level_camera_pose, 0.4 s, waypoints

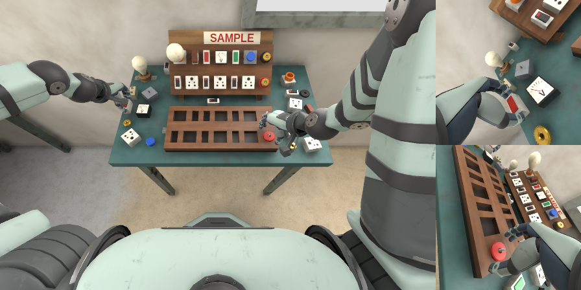R 168 518 303, 0 100 2, -53 -2 85, 58, tips 13 3 104, 20 74 106, 5 74 106, -8 34 55. L -323 522 427, 0 100 0, 1 0 -100, 38, tips 13 -13 104, 20 -64 105, 5 -64 105, -9 -34 50. Base. Head 0 63. Camera 571, 0 89 45, 100 0 0
R542630326500600502447498585058t500500500i500500500m500500500r500500500 L419630357500600500501500400038t500500500i500500500m500500500r500500500 B500500500 E500500

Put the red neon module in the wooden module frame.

R551625325500600502425499566061t500499500i500501500m500501500 L433619355500600500501500400024t502475494i499513497m500512497r500500498 B500501500 E499500
